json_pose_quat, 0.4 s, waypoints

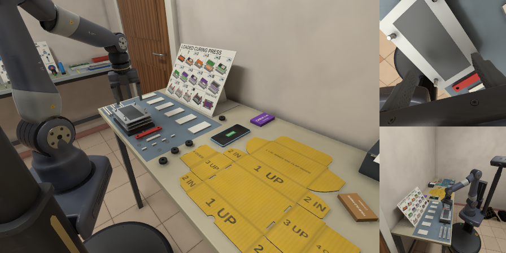R 340 -186 126, 0 0 -100, 18 -98 0, 84. Base. Camera -473 -384 445, 86 -5 -51, -10 -99 -7
{"arm": {"position": [0.340, -0.186, 0.126], "rotation": [0.000, 0.996, 0.091, 0.000], "gripper": 0.084}, "base": [0.000, 0.000, 0.000]}

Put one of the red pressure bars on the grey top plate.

{"arm": {"position": [0.306, -0.208, 0.115], "rotation": [0.000, 0.993, -0.115, 0.000]}}
